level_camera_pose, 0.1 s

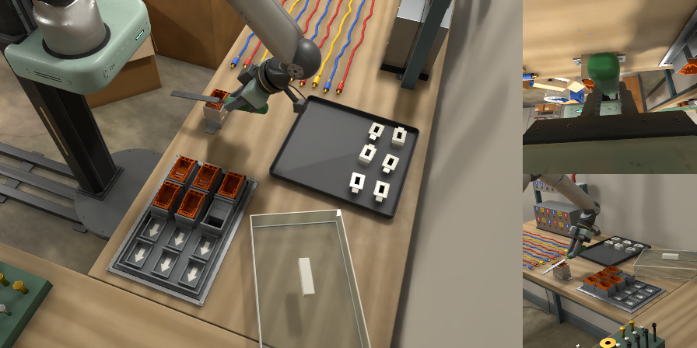R -52 716 705, -62 75 24, -35 1 -94, 26. Base. Camera 814, 1 82 57, 100 -2 0
R487679426438575524465501406026 B500500500

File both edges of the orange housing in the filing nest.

R487681426439576523465500406020
